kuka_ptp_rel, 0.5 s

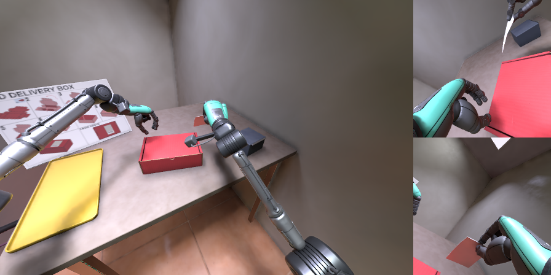R joints 34 14 -23 114 -18 -46 34, 648 -104 1031, 82 5 -56, 56 4 83, 0, tips 15 40 123, 17 51 125, 6 45 63, -10 43 56, -22 42 51. L joints 83 27 -55 57 82 -63 -27, 709 127 948, 9 -11 -99, -68 72 -14, 25, tips 15 -27 125, 23 -67 126, 7 -67 126, -10 -40 66, -21 -39 60. Torso joints 207. Base. Head -10 26. Camera 167 -16 1271, 80 -16 -58, -17 -98 3

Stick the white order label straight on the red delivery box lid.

R: PTP_REL {A1 7.00, A2 -3.78, A3 -20.92, A4 -11.05, A5 -31.12, A6 -10.18, A7 29.51}
L: PTP_REL {A1 -0.02, A2 -0.03, A3 0.00, A4 -0.08, A5 0.01, A6 0.02, A7 -0.06}
L: GRIP(25.0)
